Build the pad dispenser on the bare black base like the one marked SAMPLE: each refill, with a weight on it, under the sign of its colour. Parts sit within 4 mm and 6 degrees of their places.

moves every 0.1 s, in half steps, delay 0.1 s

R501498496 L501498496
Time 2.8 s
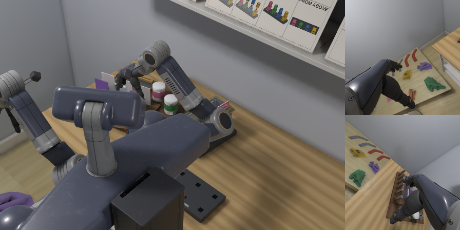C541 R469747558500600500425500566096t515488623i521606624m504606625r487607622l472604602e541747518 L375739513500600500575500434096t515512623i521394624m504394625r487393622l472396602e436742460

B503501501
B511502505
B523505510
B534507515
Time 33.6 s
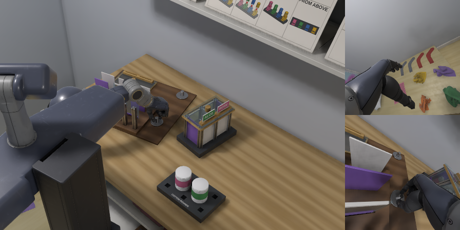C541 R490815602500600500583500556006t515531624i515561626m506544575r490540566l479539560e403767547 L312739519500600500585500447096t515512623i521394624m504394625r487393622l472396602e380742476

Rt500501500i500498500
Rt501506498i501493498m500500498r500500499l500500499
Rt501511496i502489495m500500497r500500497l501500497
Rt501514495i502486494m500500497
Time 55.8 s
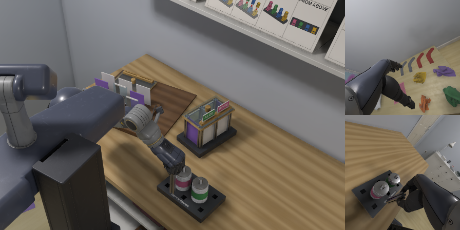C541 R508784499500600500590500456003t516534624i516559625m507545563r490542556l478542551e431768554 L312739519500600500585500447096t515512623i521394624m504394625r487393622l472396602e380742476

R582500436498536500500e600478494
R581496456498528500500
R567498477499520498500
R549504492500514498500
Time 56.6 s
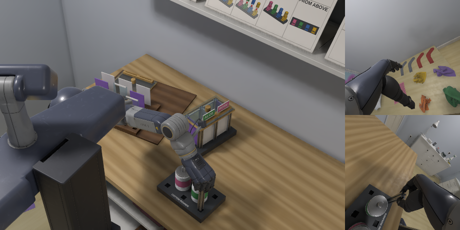C541 R530787486499600500573501431003t516534624i516559625m507545563r490542556l478542551e459762552 L312739519500600500585500447096t515512623i521394624m504394625r487393622l472396602e380742476

hold
Rr500501500l501499502
hold
hold
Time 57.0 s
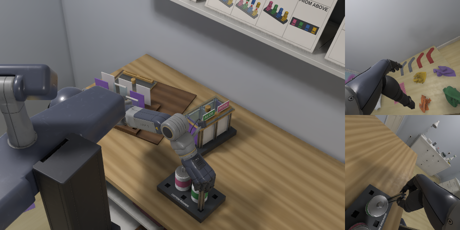C541 R530787486500600500573500432003t516534624i516559625m507545563r490543556l478541551e458763552 L312739519500600500585500447096t515512623i521394624m504394625r487393622l472396602e380742476

Rl501499501
hold
hold
hold
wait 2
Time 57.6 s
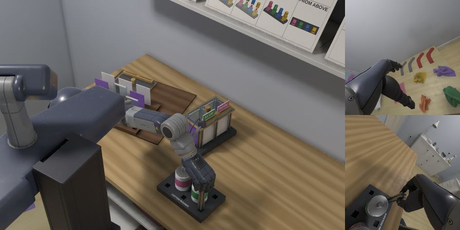C541 R530787486500600500573500432003t516534624i516559625m507545563r490543556l479540553e458763552 L312739519500600500585500447096t515512623i521394624m504394625r487393622l472396602e380742476

R501502496
R501506496
R500510498
R500510498
R500508498
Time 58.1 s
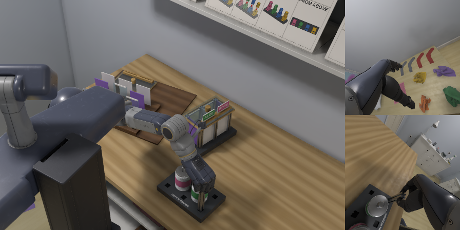C541 R530788486500600500573500432003t516534624i516559625m507545563r490543556l479540553e458763551 L312739519500600500585500447096t515512623i521394624m504394625r487393622l472396602e380742476

R500508498
R501510496
R501510496
R500508498
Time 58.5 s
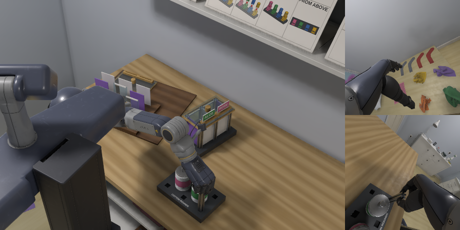C541 R530790486500600500573500432003t516534624i516559625m507545563r490543556l479540553e457765551 L312739519500600500585500447096t515512623i521394624m504394625r487393622l472396602e380742476

R500508498
R500508498
hold
hold
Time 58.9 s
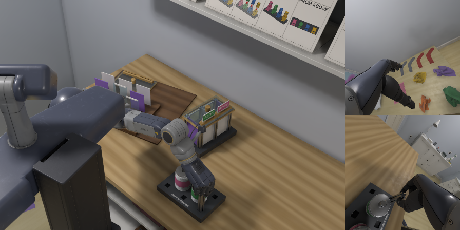C541 R530792486500600500573500432003t516534624i516559625m507545563r490543556l479540553e456766551 L312739519500600500585500447096t515512623i521394624m504394625r487393622l472396602e380742476

hold
Rt501506498i501495498
R501502496t499500500i500499500
Rt500498500i500501500
R499498498t500497500i500502500
R499484498t501496500i500504500
R500466498t500492500i499509500m500500502r500499502l500500502
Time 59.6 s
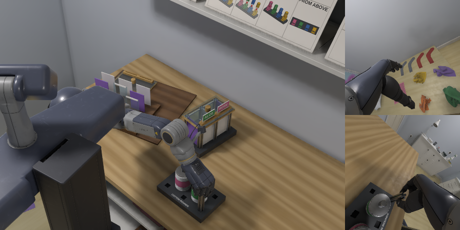C541 R530792486500600500573500432007t516531624i516561625m507545563r490543556l479540553e456766551 L312739519500600500585500447096t515512623i521394624m504394625r487393622l472396602e380742476

R497450503500498500500t499491500i499510500m500497504r500500504l500498503
R490442514500492500500t499493500m500499508r500499504l500499505
R474448539500484500500i500504500m500499507e473476526
R457462566500474500500m499501506r500497504l500501503
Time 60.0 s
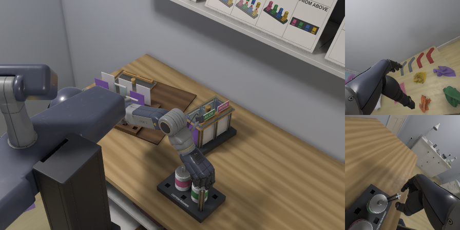C541 R528781489500600500576500435020t515522624i515571625m507543569r490542560l478539557e458762552 L312739518500600500585500447096t515512623i521394624m504394625r487393622l472396602e380742476

R444478585500466500500m499500504r500498504l501500502
R438492594500460500500
R437502596502454500500r500500502
R438508594501452502500r500500502
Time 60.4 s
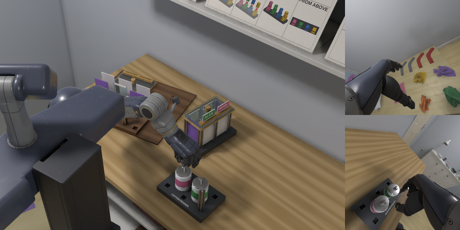C541 R516777508501600499590499457022t515521624i515573625m506543574r490540564l479539559e440762557 L312739519500600500585500447096t515512623i521394624m504394625r487393622l472396602e380742476

R438512594500450502500
R438514594502448500500e395520468
R438514594502446500500e404516462
R437512596501446502500
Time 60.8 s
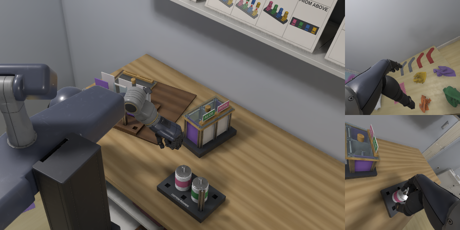C541 R502780529501600500600499494022t515521624i515573625m506543574r490540566l479539559e417767552 L312739519500600500585500447096t515512623i521394624m504394625r487393622l472396602e380742476

R435510595501444502500
R438510594500444500500
R438508594500446500500
R435506595502446500500
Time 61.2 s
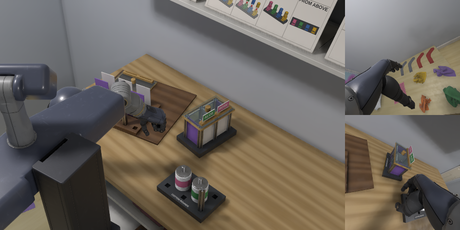C541 R488783550501600499593500536022t515521624i515573625m506543574r490540566l479539559e401771542 L312739519500600500585500447096t515512623i521394624m504394625r487393622l472396602e380742476

R435504595501448502500e467498475
R437502596501450502500e473494485
R437502596502454500500e480494489
R438500592502458500500
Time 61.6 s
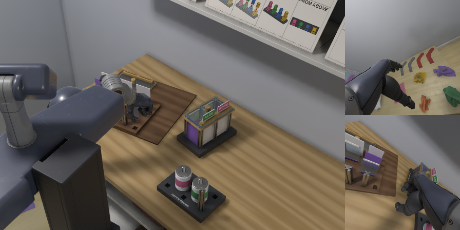C541 R473784572500600500573500568022t515521624i515573625m506543574r490540566l479539559e394771535 L312739519500600500585500447096t515512623i521394624m504394625r487393622l472396602e380742476

R443500583502462500500
R451500572502470500500
R461502556500478500500
R471502540500486500500
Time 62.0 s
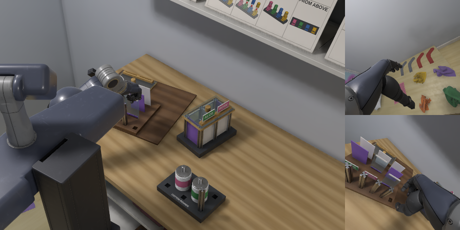C541 R461784589500600500553500585022t515521624i515573625m506543574r490540566l479539559e391770535 L312739519500600500585500447096t515512623i521394624m504394625r487393622l472396602e380742476

R483504527502492500500
R490506514502494500500
R497506503
hold
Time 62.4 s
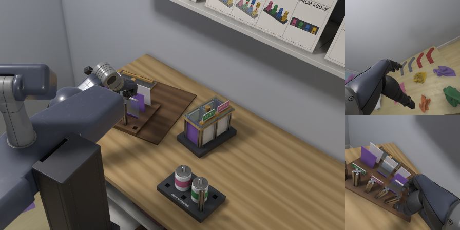C541 R457786595500600500547500588022t515521624i515573625m506543574r490540566l479539559e391770535 L312739519500600500585500447096t515512623i521394624m504394625r487393622l472396602e380742476

hold
hold
hold
R500508498t500504500i500497500
R500520498502502500500i500496500
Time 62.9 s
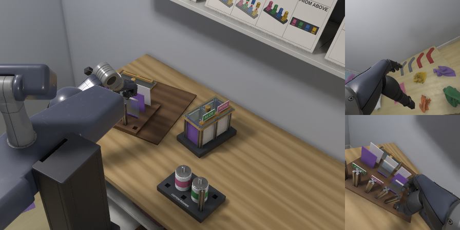C541 R458786595500600500547500588022t515521624i515573625m506543574r490540566l479539559e391770534 L312739519500600500585500447096t515512623i521394624m504394625r487393622l472396602e380742476

R501530496t500504500e496510483
R501530496t500503500i499496500
R500520498500500500500t500503500i499496500
Rt500503500i500496500
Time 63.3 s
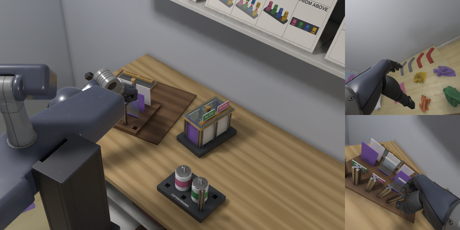C541 R457792595500600500548500588015t515526624i515569625m506543574r490540566l479539559e391773531 L312739519500600500585500447096t515512623i521394624m504394625r487393622l472396602e380742476

R500500498t500503500i500495500
Rt500503500i500495500
Rt500503500i500495500
Rt500503500i501495500
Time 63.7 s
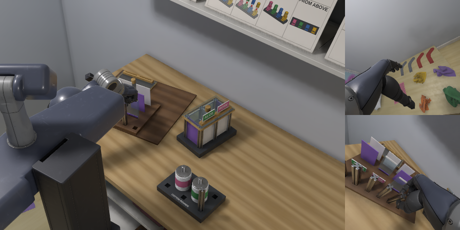C541 R458793595500600500548500588009t515529624i515563625m506543574r490540566l479539559e391773531 L312739519500600500585500447096t515512623i521394624m504394625r487393622l472396602e380742476

Rt500503500i501495500
Rt500504500i501495500
Rt500501500i500498500
Rt500505499i500494498m500500499r500500499
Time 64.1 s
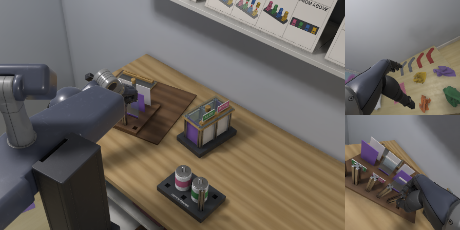C541 R458793595500600500548500588005t515531625i516559626m506543574r490540566l479539559e391773531 L312739519500600500585500447096t515512623i521394624m504394625r487393622l472396602e380742476

R501496496t501510497i501490496m500500497r500500497l500500498
R501482496t501513496i502488495
R501462496m500500497r500500497l501500497
R506438493500506500500t501514496i502488496m500500497r500500497
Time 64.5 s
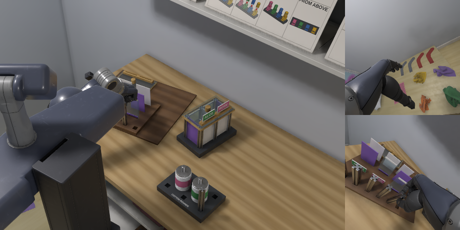C541 R457791595500600500548500588003t515532624i516558625m506543571r490540563l479539557e391773531 L312739519500600500585500447096t515512623i521394624m504394625r487393622l472396602e380742476

R515420487500512500500t501513496m500500497r500500497l501501497
R538418472500518500500m500500497r500500497
R558428457500526500500
R578452441500534500500m500500497r500501497l500500498e526466546
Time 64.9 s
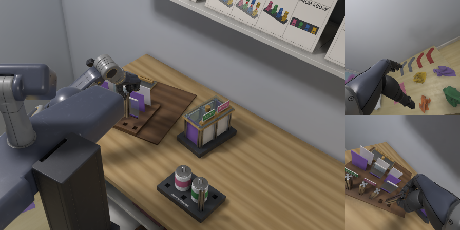C541 R463775591500600500557500582003t515533624i516558625m506544568r490540560l479540554e391765540 L312739519500600500585500447096t515512623i521394624m504394625r487393622l472396602e380742476

R590474429500540500500e534478539
R593494422500544500500i502487495m500500497l500501498e539492532
R594506420500548500500
R592512420500552500500m500501498r499501499l500501499
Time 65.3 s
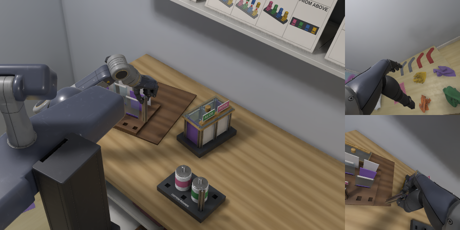C541 R482770576500600500580500560003t515533624i516558625m506544565r491541558l479540552e399760549 L312739519500600500585500447096t515512623i521394624m504394625r487393622l472396602e380742476

R590516419500554500500
R589518417498554500500
R587520416498554500500i502487496m500501499r500501499l500501499
R585520414500554498500e556500516
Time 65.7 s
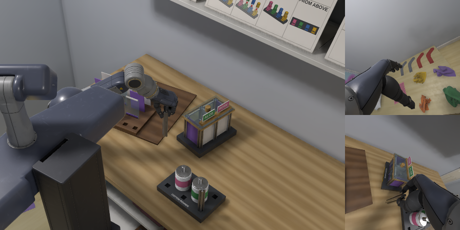C541 R500774561499600500596501529004t515533624i516558625m506545564r490541557l479541552e410761554 L312739519500600500585500447096t515512623i521394624m504394625r487393622l472396602e380742476

R582520411500554498500
R580518411500554500500
R578518408498552500500
R575516405498550500500
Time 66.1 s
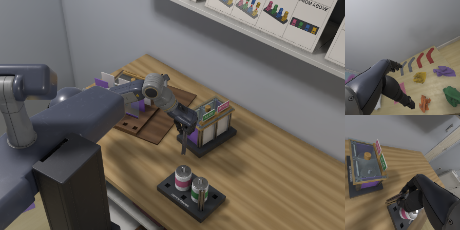C541 R520779540499600500599501483004t515533624i516558626m506545563r490542556l478542551e425760558 L312739519500600500585500447096t515512623i521394624m504394625r487393622l472396602e380742476

R572514402500550500500
R568510399500546498500e583488498
R562508398500542498500e582486492
R551506401500538498500e578488486
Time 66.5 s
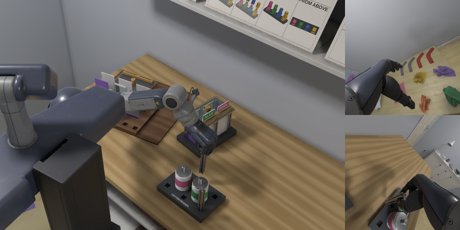C541 R536782519500600500586501450004t515533624i516558626m506545563r490542556l478542551e444759558 L312739519500600500585500447096t515512623i521394624m504394625r487393622l472396602e380742476

R540504411498530500500
R526508430498520500500
R512512450500514500500
R505516472500508500500
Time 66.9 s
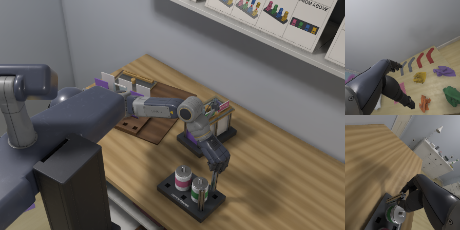C541 R543784502499600500574501433004t515533624i516558626m506545563r490542556l478542551e459757555 L312739518500600500585500447096t515512623i521394624m504394625r487393622l472396602e380742476

R503518488
R501512496
R500504498500500498500
hold
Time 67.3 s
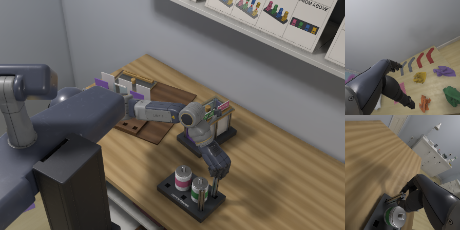C541 R544787500500600500573500431004t515533624i516558626m506545563r490542556l478542551e460759553 L312739519500600500585500447096t515512623i521394624m504394625r487393622l472396602e380742476

hold
Rr500501500l501499502
hold
hold
Rl501499501
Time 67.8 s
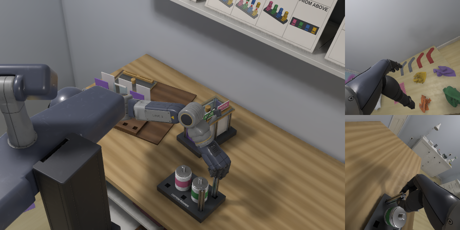C541 R544787500500600500573500431004t515533624i516558626m506545563r490543556l479541552e459759553 L312739519500600500585500447096t515512623i521394624m504394625r487393622l472396602e380742476

hold
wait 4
R500500498496502499500
R500500498495506497500
hold
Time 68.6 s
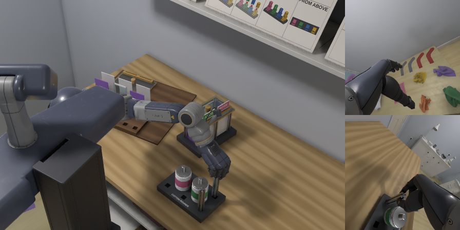C541 R544787500501600498572498431004t515533624i516558626m506545563r490543556l479540553e459759553 L312739518500600500585500447096t515512623i521394624m504394625r487393622l472396602e380742476

R500500498
hold
hold
hold
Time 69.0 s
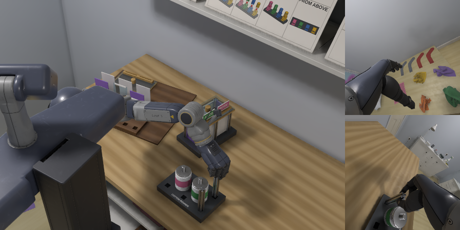C541 R544787500502600497571497429004t515533624i516558626m506545563r490543556l479540553e458760553 L312739519500600500585500447096t515512623i521394624m504394625r487393622l472396602e380742476

hold
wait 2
R500502498
R500504498
R501506496
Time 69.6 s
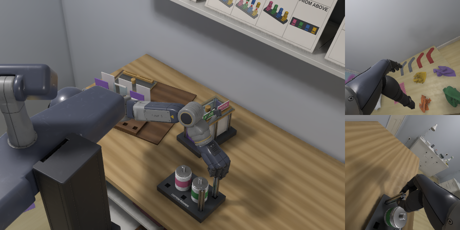C541 R544787500502600498571497429004t515533624i516558626m506545563r490543556l479540553e458760553 L312739519500600500585500447096t515512623i521394624m504394625r487393622l472396602e380742476

R501508496
R500510498
R500510498
R500508498
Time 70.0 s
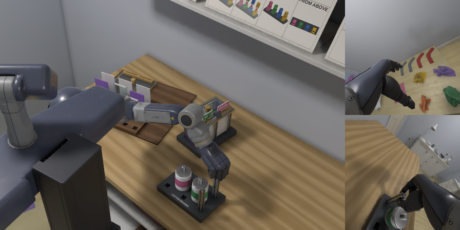C541 R544789500502600498571497429004t515533624i516558626m506545563r490543556l479540553e458761553 L312739519500600500585500447096t515512623i521394624m504394625r487393622l472396602e380742476

R500508498
R500508498
R501506496
hold
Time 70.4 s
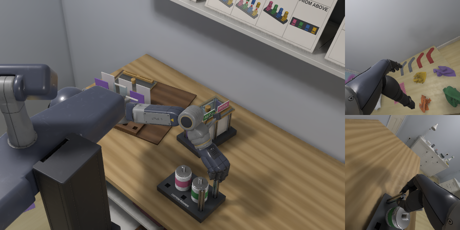C541 R544791500502600497571497430004t515533624i516558626m506545563r490543556l479540553e457762552 L312739519500600500585500447096t515512623i521394624m504394625r487393622l472396602e380742476

hold
hold
R500502498t500506498i501493498l500499500
Rt500499500i500499500l500500501
Rt500499500i500501500l500501500
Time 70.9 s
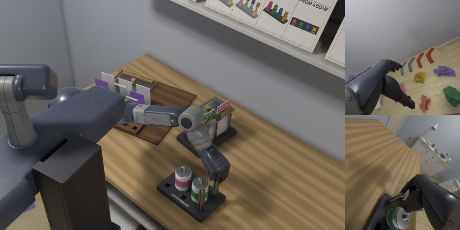C541 R544792500502600498571497430005t515532624i516558626m506545563r490543556l479540553e457763552 L312739519500600500585500447096t515512623i521394624m504394625r487393622l472396602e380742476

R501498496t500498500i499503500l500501500
R501484496t500497500i499504500
R499464498t500492500i499510499m500500502r500499502l500500501
R492450506500496500500t500490500i499512499m500498507r500500504l501498503
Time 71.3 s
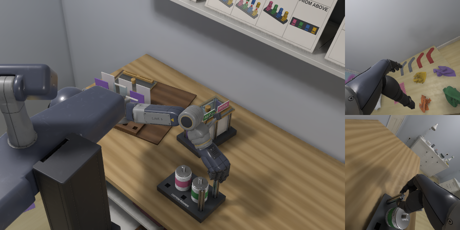C541 R544790500502600498571497429010t515529624i515562626m506545563r490543556l478541553e457762552 L312739519500600500585500447096t515512623i521394624m504394625r487393622l472396602e380742476

R481444518500490500500t500493500i500509500m500499505r500499504l501498503
R457452541500482500500m500499507l501498503e457484524
R435466564500472500500m500500505r500497504l500500502e423494526
R423484580500464500500m500500505r500498504l500500502
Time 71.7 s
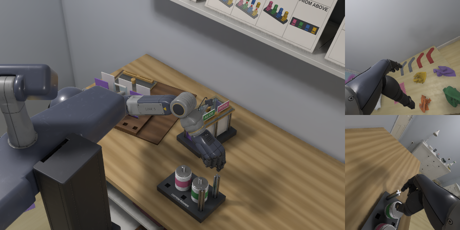C541 R537779507502600498578497437022t515521624i515573626m506544570r490542561l479538556e454758556 L312739518500600500585500447096t515512623i521394624m504394625r487393622l472396602e380742476

R417496585501460502500
R417506585501456502500r500500502l500500502
R417510585501452502500m500500501r500500502
R417512585500448502500e394522472
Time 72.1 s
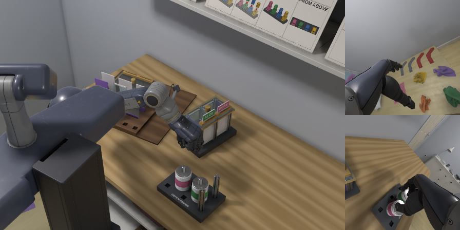C541 R519779526503600499593497464023t515521624i515573626m506544574r490540565l478538559e431762557 L312739519500600500585500447096t515512623i521394624m504394625r487393622l472396602e380742476

R417512585501448502500e399520465
R417514585501446502500e410520457
R417514585501446502500e419520451
R417512585500446502500e429518447
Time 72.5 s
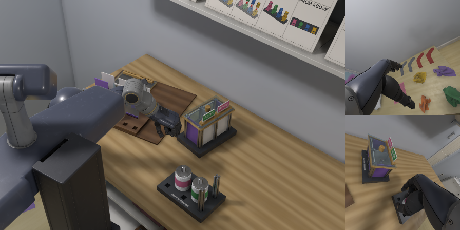C541 R500782545503600500600498504023t515521624i515573626m506544574r490540566l478539559e409767549 L312739519500600500585500447096t515512623i521394624m504394625r487393622l472396602e380742476

R419510585500444502500e441514448
R419508585501444502500e450510453
R417508587501446502500
R417506587501450502500
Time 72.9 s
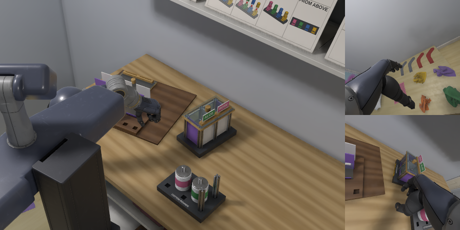C541 R482784564502600500590498544023t515521624i515573626m506544574r490540566l478539559e395771538 L312739519500600500585500447096t515512623i521394624m504394625r487393622l472396602e380742476

R417504587500452502500
R417500587500452502500
R417498585501456502500e480490491
R423496578501462502500e480486497
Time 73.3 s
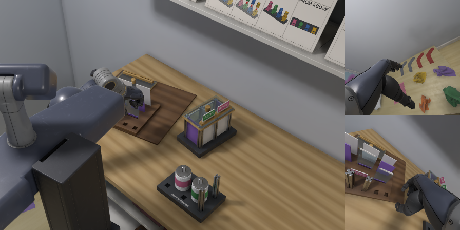C541 R463785584501600500568500574023t515521624i515573626m506544574r490540566l478539559e390772531 L312739519500600500585500447096t515512623i521394624m504394625r487393622l472396602e380742476

R432496568502468500500e486488499
R448498553500476500500
R462498538500484500500
R476502523502492500500
